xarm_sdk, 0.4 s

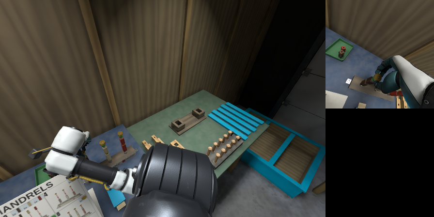R 425 -376 1004, 2 1 -100, 66 -75 0, 16, tips 14 30 124, 24 62 126, 6 61 125, -10 43 56, -22 42 51. Base. Head -79 40. Camera 8 -88 1559, 15 -75 -64, -98 -20 0
arm.set_servo_cartesian([425.5, -376.0, 1003.6, 179.7, -0.9, 41.3])
arm.set_gripper_position(143)
arm.move_thumb(13.7, 30.3, 124.3)
arm.move_index(23.9, 61.7, 125.6)
arm.move_middle(5.6, 61.0, 124.9)
arm.move_ring(-10.3, 43.1, 55.6)
arm.move_little(-21.9, 41.7, 50.9)
base.move(0.0, 0.0, 0.0)
head.move(-78.5, 39.7)

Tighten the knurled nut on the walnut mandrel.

arm.set_servo_cartesian([426.3, -375.2, 1003.4, 179.8, -0.1, 5.1])
arm.set_gripper_position(9)
arm.move_thumb(17.0, 44.4, 120.4)
arm.move_index(22.2, 53.2, 123.2)
arm.move_middle(5.5, 55.0, 122.7)
arm.move_ring(-10.2, 42.7, 55.7)
arm.move_little(-21.5, 41.7, 50.9)
base.move(0.1, 0.0, 0.0)
head.move(-78.4, 39.8)
